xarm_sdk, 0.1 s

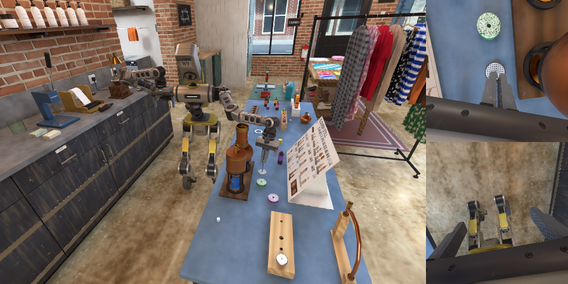R 315 -134 281, 0 0 -100, 0 -100 0, 110. L 583 490 82, 26 -13 -96, -44 -90 0, 5. Base. Camera 1515 379 751, -84 -15 -51, -15 99 -4
right.set_servo_cartesian([314.7, -134.5, 281.2, -179.9, 0.0, -0.1])
right.set_gripper_position(850)
left.set_servo_cartesian([583.3, 490.4, 81.5, 179.8, -16.9, -26.1])
left.set_gripper_position(37)
base.move(0.0, 0.0, 0.0)

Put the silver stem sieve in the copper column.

left.set_servo_cartesian([583.3, 490.4, 88.5, 179.9, -16.9, -26.1])
left.set_gripper_position(0)
